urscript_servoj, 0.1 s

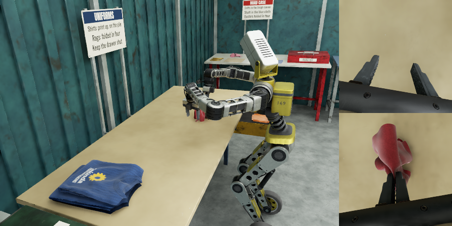R joints 90 28 -79 103 89 -95 74, 433 -59 954, 9 9 -99, 1 -100 -9, 4. L joints 91 56 -82 105 101 -86 -52, 441 203 950, 4 -25 -97, -98 20 -10, 63. Torso joints 347. Base. Camera -108 1711 1620, 40 -84 -37, -91 -41 -5
servoj([1.5784, 0.4879, -1.3779, 1.7913, 1.5578, -1.6542, 1.2893]) # right
rq_move(246) # right
servoj([1.5965, 0.9790, -1.4316, 1.8389, 1.7564, -1.4990, -0.9133]) # left
rq_move(109) # left
set_torso([0.347])
set_base([0.000, 0.000, 0.0000])

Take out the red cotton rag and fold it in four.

servoj([1.5602, 0.5500, -1.3948, 1.8153, 1.5643, -1.6175, 1.2525]) # right
rq_move(255) # right
servoj([1.5992, 0.9293, -1.4453, 1.8428, 1.7299, -1.5014, -0.8346]) # left
rq_move(98) # left
set_torso([0.348])
